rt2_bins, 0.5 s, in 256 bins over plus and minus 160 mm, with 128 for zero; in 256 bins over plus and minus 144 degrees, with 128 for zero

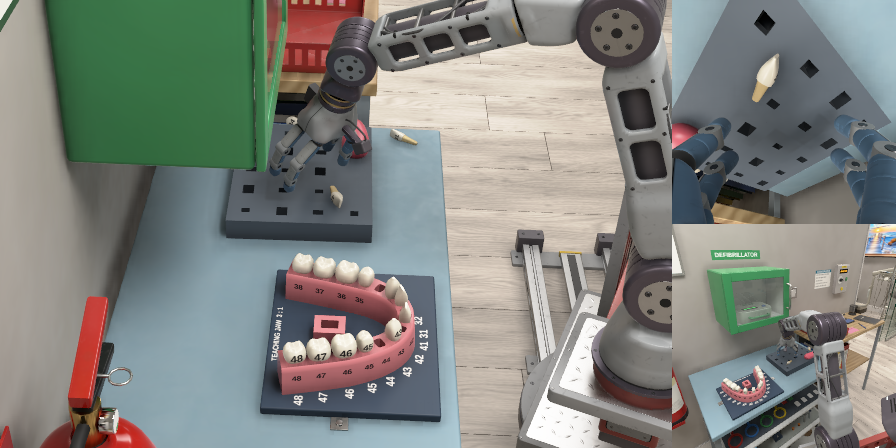R 344 -580 91, -11 -33 -94, 92 -38 2, 98, tips 19 -58 148, 18 56 148, -18 56 148, -18 -56 149. Base. Camera 1702 52 1100, -73 -31 -60, -41 91 3

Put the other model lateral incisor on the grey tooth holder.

0 131 111 109 125 130 142 30 128 128 128 128 128 128 128 128 128 128 128 128 128 128 128
